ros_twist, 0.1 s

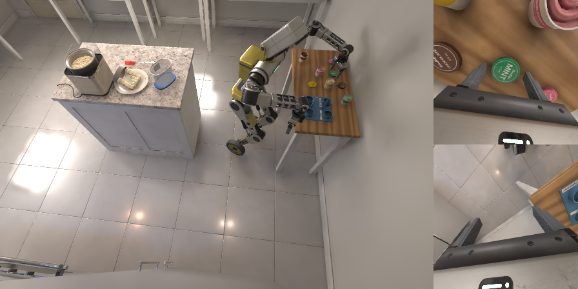R 377 -273 1013, 0 0 -100, 0 100 0, 110. L 436 448 861, 0 0 -100, -76 65 0, 80. Base. Camera 445 -1120 2204, -28 36 -89, 83 56 -4

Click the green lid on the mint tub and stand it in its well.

right_twist: {linear: {x: 0.000, y: 0.000, z: 0.000}, angular: {x: 0.00, y: 0.00, z: 0.00}}
right_gripper: {position: 0.110}
left_twist: {linear: {x: 0.001, y: -0.004, z: -0.026}, angular: {x: 0.00, y: 0.00, z: 0.00}}
left_gripper: {position: 0.080}
cmd_vel: {linear: {x: 0.000, y: 0.000}, angular: {z: 0.00}}
